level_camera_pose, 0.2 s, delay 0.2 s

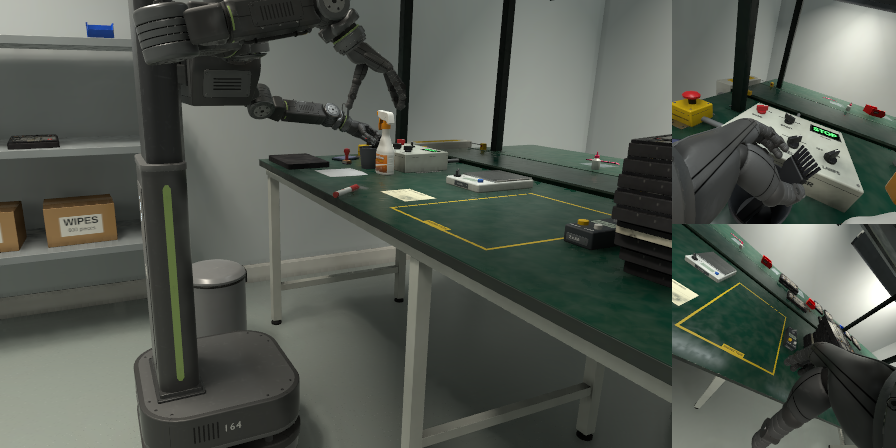R 76 50 1084, 0 100 0, 99 0 16, 81, tips 13 -10 103, 18 89 104, 3 90 105, -11 90 102, -24 88 86. L 154 227 2042, 71 56 -43, -52 0 -86, 43, tips 12 -12 105, 18 -68 105, 4 -67 106, -11 -66 102, -23 -67 92. Camera 1088, 0 27 96, 100 -1 0
R519513521500600500599500516081t500500500i500500500m500500500r500500500l500500500 L539557760571556457448500414043t500500500i500500500m500500500r500500500l500500500

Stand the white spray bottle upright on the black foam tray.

L537550761571556457448500414042t500499500i500501500m500500499r500499500l500499500
